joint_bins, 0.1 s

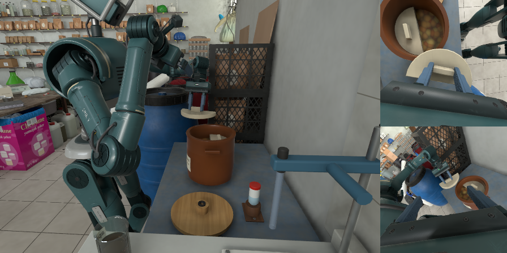R joints 40 41 3 139 -77 89 23, 322 -125 490, 25 85 -46, 84 -43 -33, 110. L joints 74 48 -71 114 -84 88 -47, 392 134 280, -11 -28 -95, -93 36 0, 48. Torso joints 471. Base. Camera 394 -862 542, -3 94 -33, 100 3 -1

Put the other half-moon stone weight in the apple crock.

128 128 128 128 128 128 128 255 130 115 126 117 129 133 106 88 128 128 128 128
